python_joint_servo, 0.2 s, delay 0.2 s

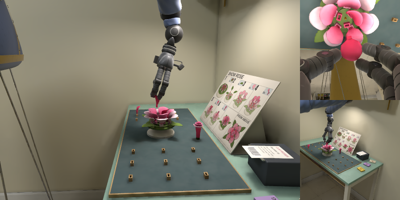R joints 101 19 -123 92 -72 27 -101, 712 -106 997, -35 -7 -93, -16 -98 14, 29, tips 0 -26 177, 15 30 178, -15 21 176. Torso joints 850. Base. Camera 435 -926 1174, 28 93 -23, 96 -30 -2
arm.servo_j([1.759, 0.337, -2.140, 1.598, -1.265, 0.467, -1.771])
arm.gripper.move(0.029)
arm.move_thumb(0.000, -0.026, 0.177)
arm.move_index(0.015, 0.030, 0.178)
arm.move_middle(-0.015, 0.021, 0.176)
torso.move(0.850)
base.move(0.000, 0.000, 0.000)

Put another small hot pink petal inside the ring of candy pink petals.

arm.servo_j([1.714, 0.333, -2.150, 1.572, -1.235, 0.438, -1.781])
arm.gripper.move(0.014)
arm.move_thumb(0.000, -0.020, 0.174)
arm.move_index(0.015, 0.020, 0.175)
